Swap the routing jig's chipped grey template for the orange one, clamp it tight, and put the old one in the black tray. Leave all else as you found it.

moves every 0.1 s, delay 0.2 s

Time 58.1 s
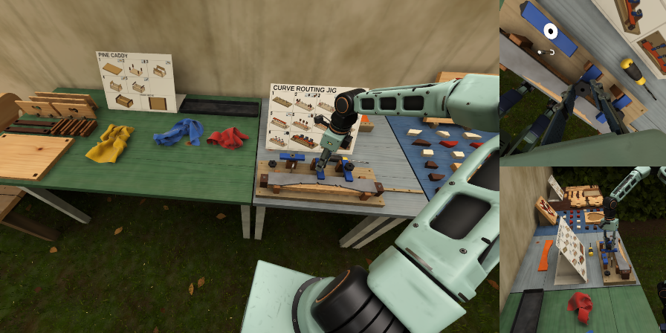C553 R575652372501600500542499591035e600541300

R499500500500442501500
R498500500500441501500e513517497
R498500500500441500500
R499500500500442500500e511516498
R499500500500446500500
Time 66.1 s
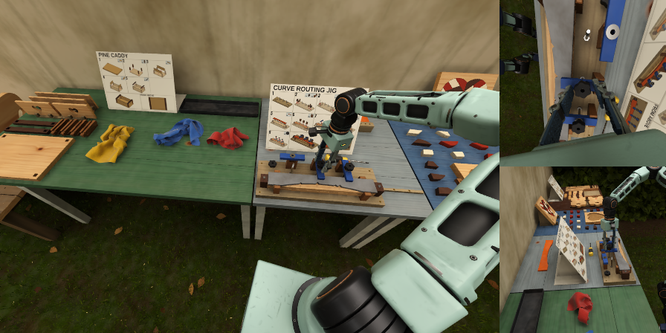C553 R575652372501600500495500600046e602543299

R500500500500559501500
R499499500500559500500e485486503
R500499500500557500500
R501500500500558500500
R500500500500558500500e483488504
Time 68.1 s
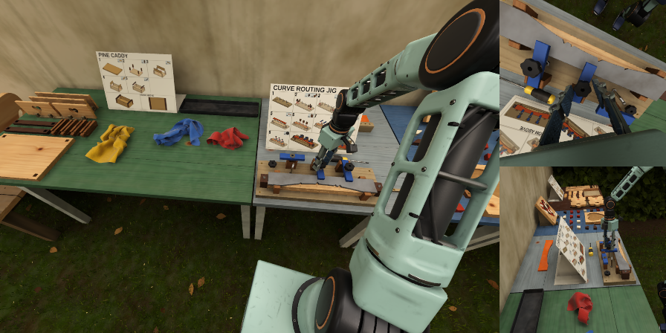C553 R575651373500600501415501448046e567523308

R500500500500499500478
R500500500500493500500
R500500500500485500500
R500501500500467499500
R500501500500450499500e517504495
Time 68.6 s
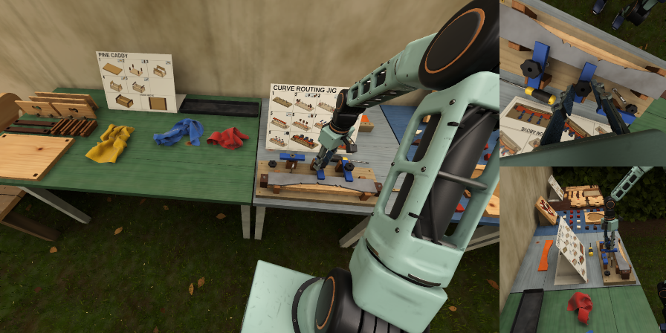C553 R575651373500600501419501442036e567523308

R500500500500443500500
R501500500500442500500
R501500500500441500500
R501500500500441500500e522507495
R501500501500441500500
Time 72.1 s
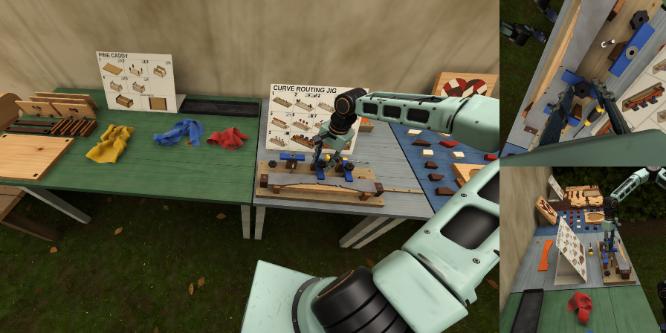C553 R575652372501600501451500587046e606547298

R500500500500558500500e487486503
R500500500500559500500
R500500500500558500500
R500499501500558501500e484486504
R500500500500558501500
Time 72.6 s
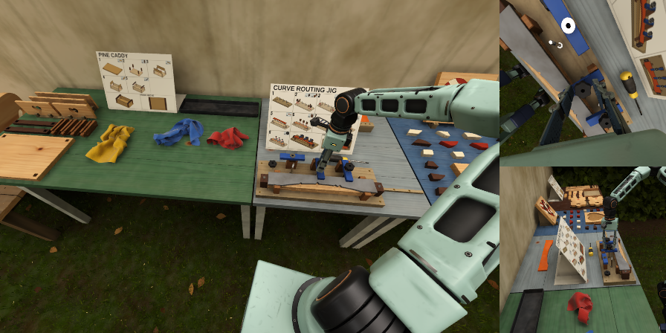C553 R575652372501600501549499587046e600540299

R501500500500559500500e484488504
R499500500500558500500
R500500500500558500500
R500500500500558500500
R500499500500558501500e484491504
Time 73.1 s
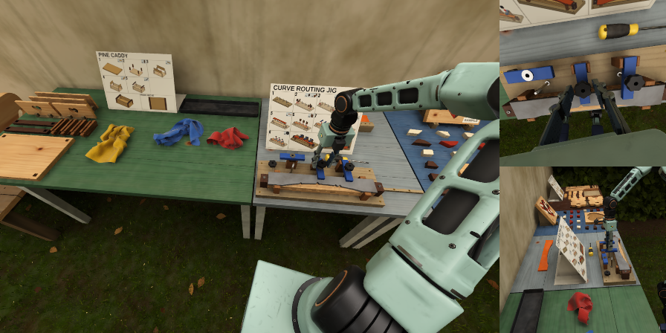C553 R575651372501600501600499494046e590532302

R500499500500559501500
R501500500500558500500
R500500500500558500500e482493505
R500500500500558500500
R500500500500558500500
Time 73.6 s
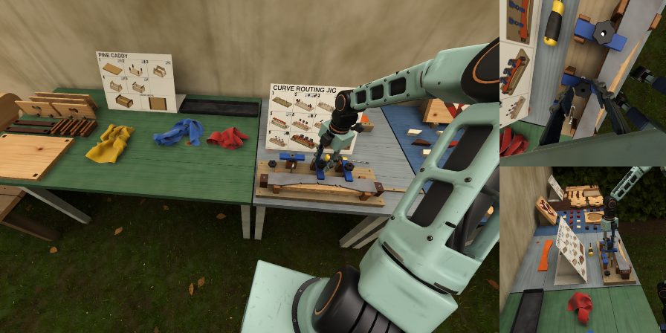C553 R575651373501600501528500404046e578526305

R500500500500558500500e482495505
R500500500500559500500
R501500499500554500500
R500499500500534500500
hold
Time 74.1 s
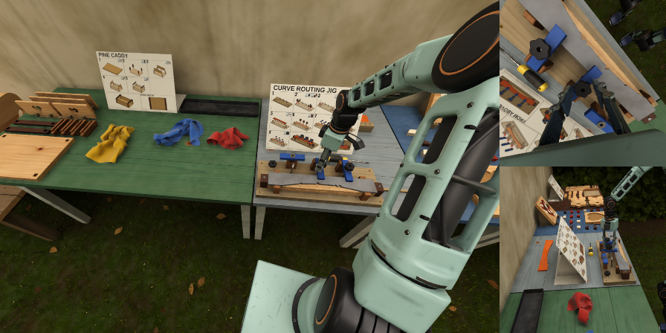C553 R575651373501600501434501425046e570524307

hold
hold
R499501500500494500478
R499501500500485500500
R500500500500466500500e513503497
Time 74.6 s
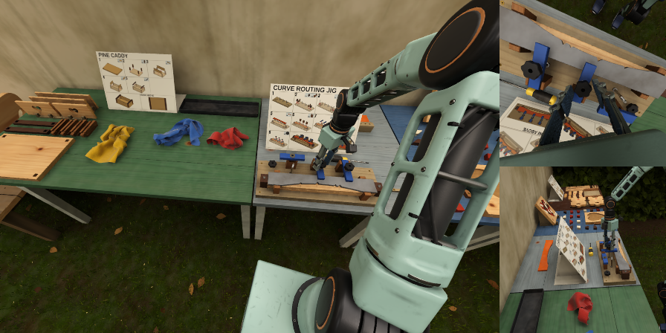C553 R575651373501600501415501447046e567523307

R500499500500450500500
R500499500500443500500
R500499500500442500500e521506495
R500499500500441500500
R500499500500441500500
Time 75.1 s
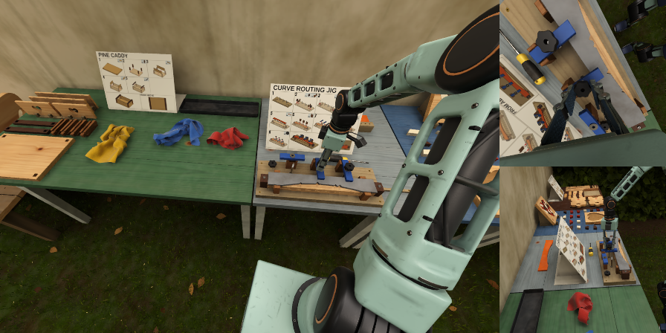C553 R575651372501600500469501405034e573524306

R500499501500441500500e520508495
R500499501500441500500
R500499501501441500500
R500499501501442500500e520511494
R500499501500442500500
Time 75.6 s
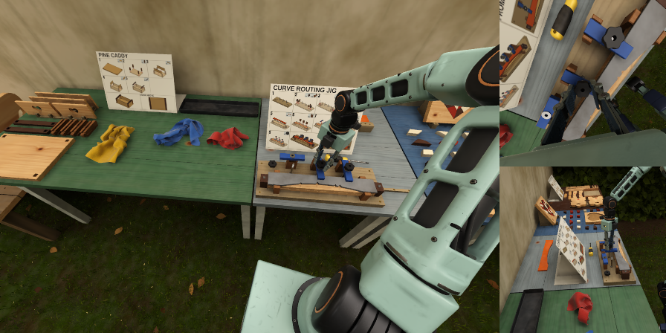C553 R575651372501600500580499439034e586530303

R500499501501442500500
R500499501501442500500e519513495
R499499501500442500500
R499499501500442500500
R499499501501441500500e517515496
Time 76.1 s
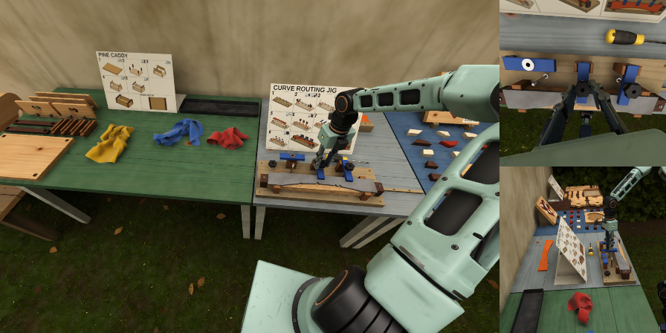C553 R575651372501600500589499545034e596537300

R499499501501441500500
R499499501500441500500
R499499501500442500500e514517497
R499500500501442500500
R499501500501441501500
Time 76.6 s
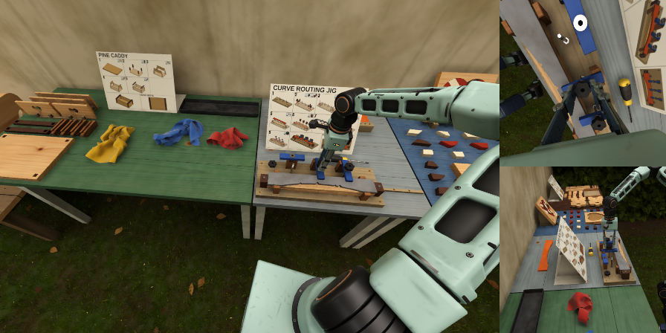C553 R575651372501600500510500600034e602543299

R499501500500441500500e512517498
R499501500500442500500
R499500500500446500500
R499498500500466500500
R500497499
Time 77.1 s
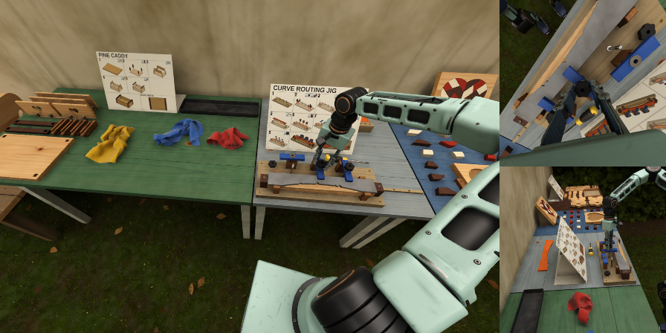C553 R575652372501600500410501544034e610553298

R500498499e502502498
hold
hold
hold
R500495500
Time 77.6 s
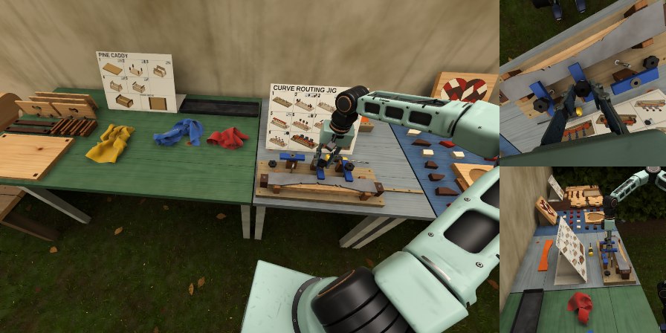C553 R575651372501600500403501525034e610554297

R499490501
R494486502500504500500
R486485503500510500500
R473490506500519500500
R461497509500527500500e479493521
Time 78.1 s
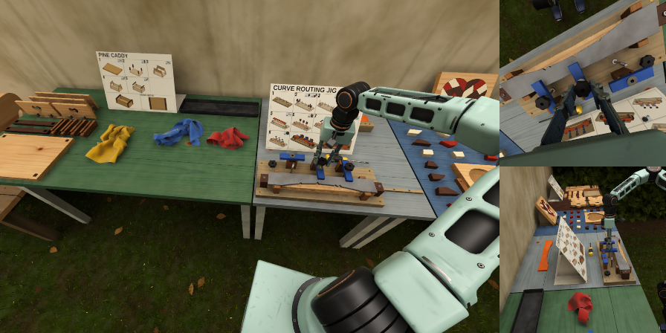C553 R574647373501600500404501528034e609552297

R451500511499533500500e473494527
R446500512500538501500e468493529
R444500513500540500500e464492528
R444499513501540500500e461493527
R445500513501539500500e461495524
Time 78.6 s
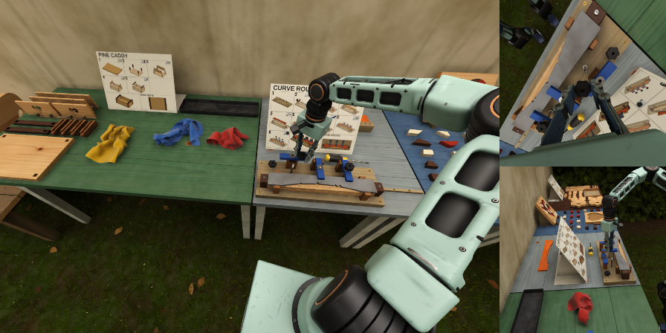C553 R548644378501600500437501578034e592546312

R448501512501537501500
R456508510500531501500
R466517508500524501500
R481531505501514501500
R492540502501506500500e495521513
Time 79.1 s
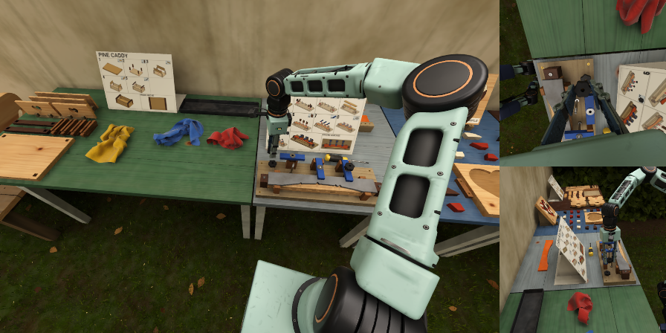C553 R523645385501600500495500600034e575545322

R498539500
R500531500
R500521499
R500512500
R500508500
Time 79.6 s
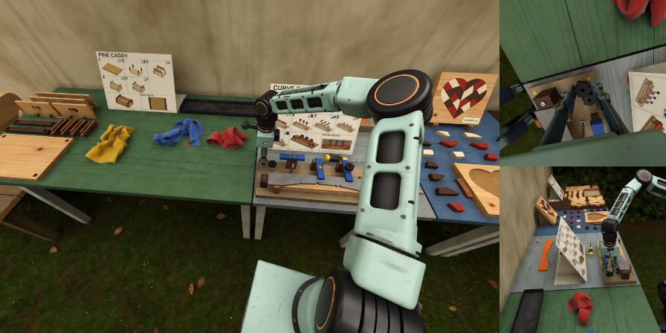C553 R517665386501600501508499600034e570556329

R501506500
R501504500
hold
hold
hold
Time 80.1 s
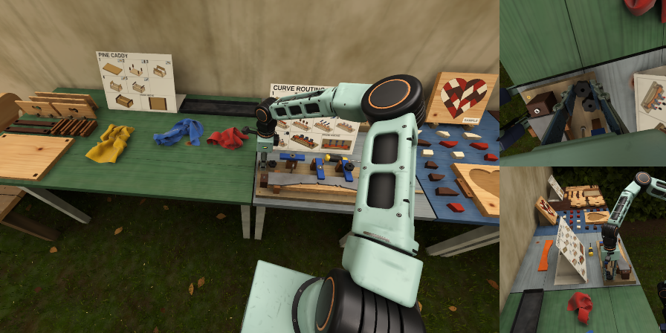C553 R517669386501600501508499600034e570557330

R500499500500501500512
hold
R500500500
hold
hold
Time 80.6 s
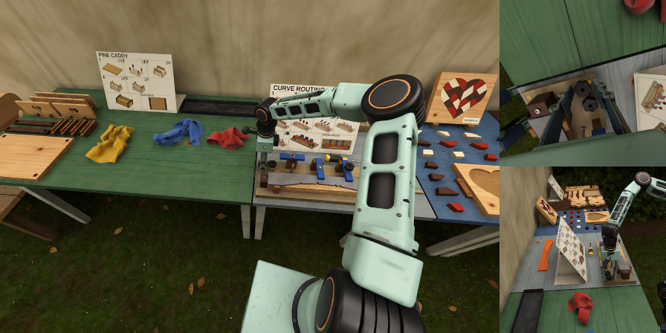C553 R517669386501600501509499600046e570557330

hold
R500488500
R500475500
R501459500
R504452498500503500500e507476486
R515459496499512500500
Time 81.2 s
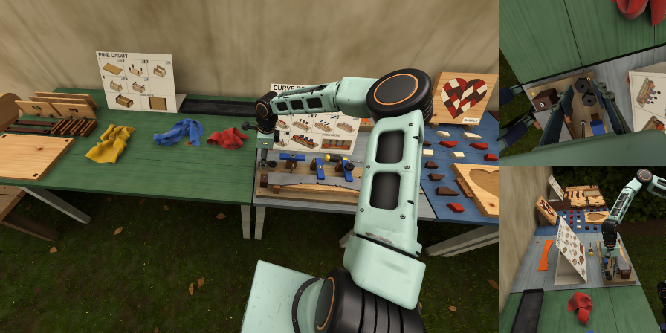C553 R518661386501600501509499600046e570554328

R528473494499521500500
R541487491499532501500
R552496488500541501500
R559500487500545500500e521482474
R559500486499545500500e519485475
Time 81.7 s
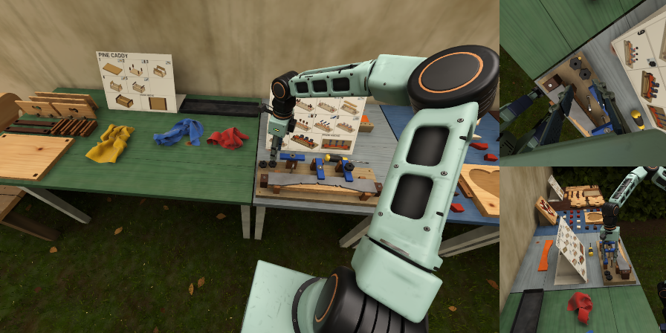C553 R535646382501600502555498584046e579538315

R559501486499546500500e515485476
R558501486499546500500e512486477
R551501488499540500500e510490482
R543504491500533500500e508494487
R529514494500522499500e506502496
